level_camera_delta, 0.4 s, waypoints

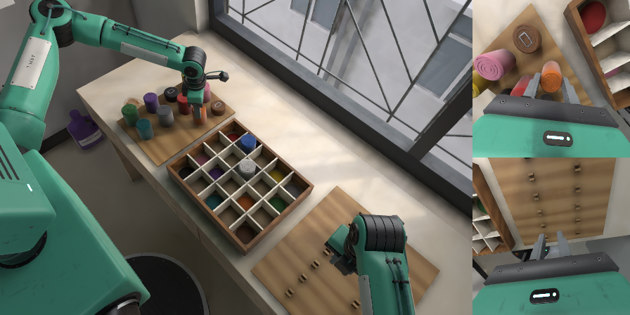R 258 747 180, 0 100 0, 69 0 -72, 25. L -112 849 730, 0 100 0, -4 0 -100, 44. Base. Camera 935, 2 85 53, 100 -2 0

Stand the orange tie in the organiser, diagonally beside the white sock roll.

R500500500 L513421476500500500498 B500500500
